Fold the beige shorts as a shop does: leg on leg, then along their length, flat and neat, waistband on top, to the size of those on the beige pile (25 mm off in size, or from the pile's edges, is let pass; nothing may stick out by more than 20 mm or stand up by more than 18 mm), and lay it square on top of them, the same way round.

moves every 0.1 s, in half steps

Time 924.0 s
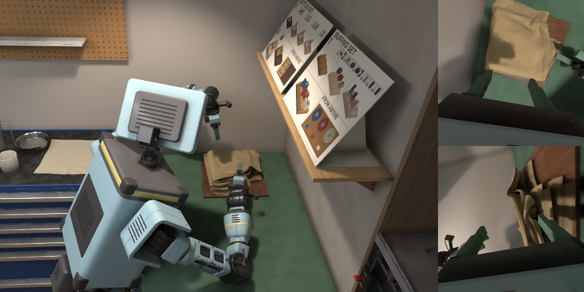C534 R535783607510512599499599488108e524792477 L505753647517598506516503401075e425723657

hold
R503500503
R501500507
R499502511e505492509
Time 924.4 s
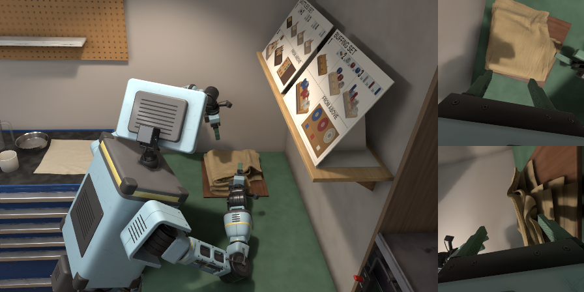C534 R536784608510512599499599488108e524792478 L505753647517598506516503401075e425723657

R499502511e504492510
R501502513
R501502513
R501502516
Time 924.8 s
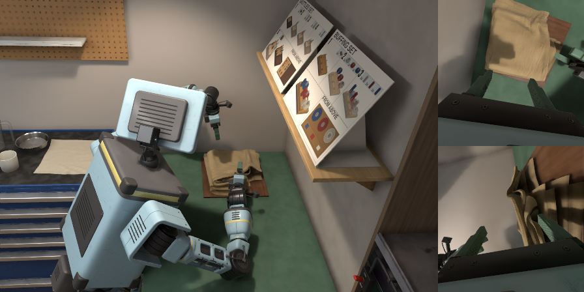C534 R536784611510512599499599488108e524791481 L505753647517598506516503401075e425723657

R499502517
R498502518
R498500518
R499500520
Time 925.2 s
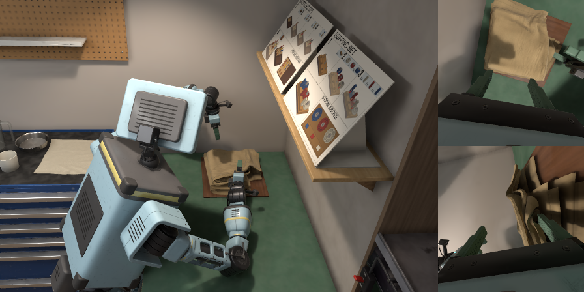C534 R536784615510513599499599488108e523790484 L505753647517598506516503401075e425723657

R498500521
R500502521
R503500519
R508500517
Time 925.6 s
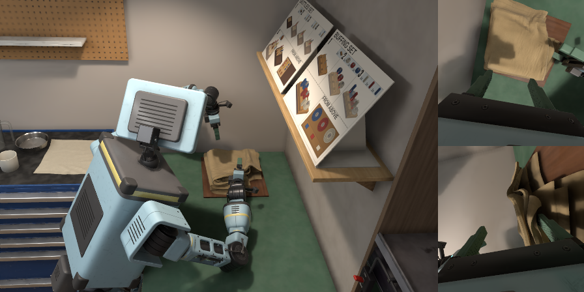C534 R536784620510512599499599488108e523789489 L505753647517598506516503401075e425723657

R512498516
R515498513
R514498512
R515496508
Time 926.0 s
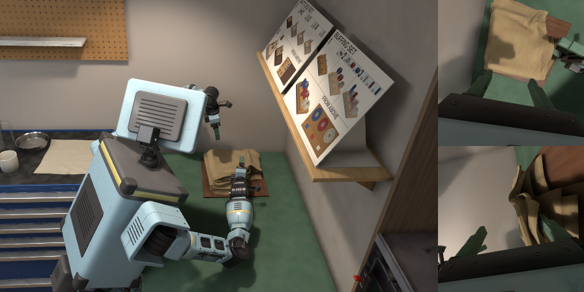C534 R539784622510512599499599488108e524786492 L505753647517598506516503401075e425723657

R518496505
R518498502
R517498501e513480499
R513498499e511482498
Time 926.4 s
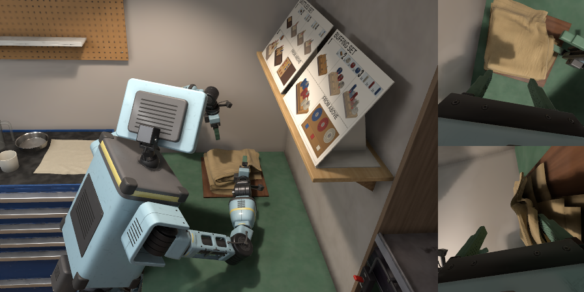C534 R542783623510512599499599488108e527782492 L505753647517598506516503401075e425723657

R513498499e510486499
R511500498e509490498
R510498499e506490497
Re504494499
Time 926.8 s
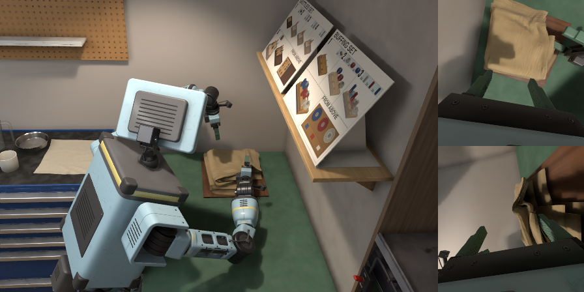C534 R544783623510512599499599488108e528780492 L505753647517598506516503401075e425723657

R501500499
hold
hold
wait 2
R502502496
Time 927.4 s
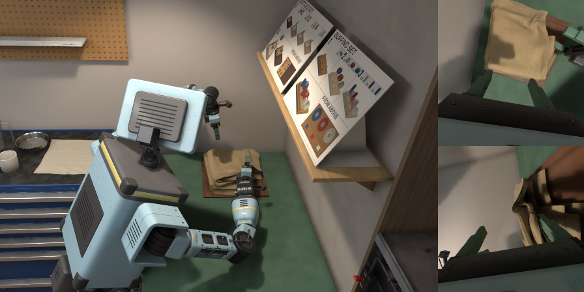C534 R544783622510512599499599488108e529779492 L505753647517598506516503401075e425723657

R503502492
R505504487
R504504486
R505504482
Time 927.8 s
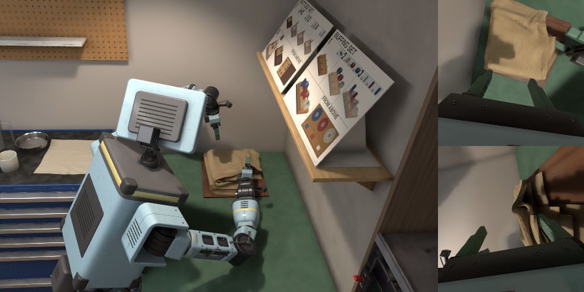C534 R545783620510512599499599488108e529780489 L505753647517598506516503401075e425723657

R507504480
R507504480
R505504479
R504504478
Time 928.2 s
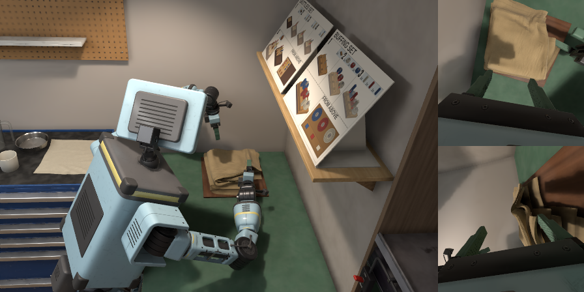C534 R546784616510512599499599488108e530781485 L505753647517598506516503401075e425723657

R504504475
R504504475
R501504475
R498502474
